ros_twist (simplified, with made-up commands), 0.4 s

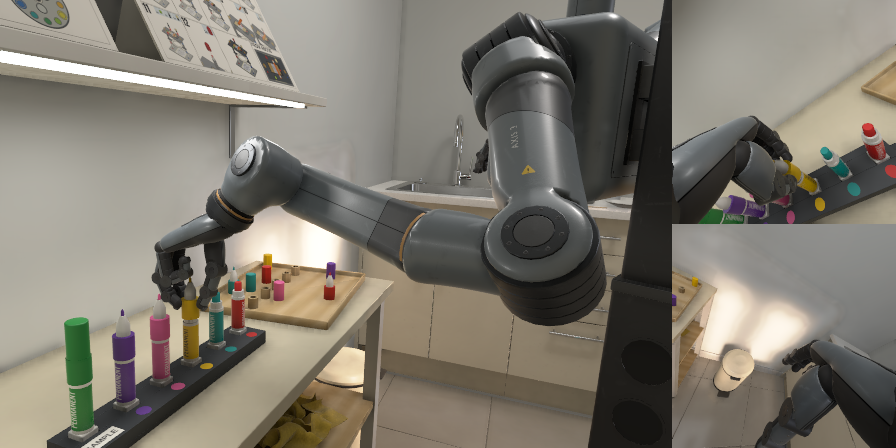R 380 -425 282, 0 -1 -100, 100 -1 0, 96, tips 17 -13 122, 29 106 123, 6 107 125, -18 107 121. L 371 493 121, 3 4 -100, -85 -52 -5, 16, tips 17 -29 123, 25 -62 124, 6 -62 124, -14 -42 56. Base. Camera -230 813 358, 69 -70 -18, -71 -71 4

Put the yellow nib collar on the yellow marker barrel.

right_twist: {linear: {x: 0.000, y: 0.000, z: 0.000}, angular: {x: 0.00, y: 0.00, z: 0.00}}
right_gripper: {position: 0.096}
right_thumb: {thumb_x: 0.000, thumb_y: 0.000, thumb_z: 0.000}
right_index: {index_x: 0.000, index_y: 0.000, index_z: 0.000}
right_middle: {middle_x: 0.000, middle_y: 0.000, middle_z: 0.000}
right_ring: {ring_x: 0.000, ring_y: 0.000, ring_z: 0.000}
left_twist: {linear: {x: -0.003, y: -0.001, z: -0.005}, angular: {x: 0.00, y: 0.02, z: -1.70}}
left_gripper: {position: 0.001}
left_thumb: {thumb_x: 0.000, thumb_y: 0.000, thumb_z: 0.000}
left_index: {index_x: 0.000, index_y: 0.000, index_z: 0.000}
left_middle: {middle_x: 0.000, middle_y: 0.000, middle_z: 0.000}
left_ring: {ring_x: 0.000, ring_y: 0.000, ring_z: 0.000}
cmd_vel: {linear: {x: 0.000, y: 0.000}, angular: {z: 0.000}}
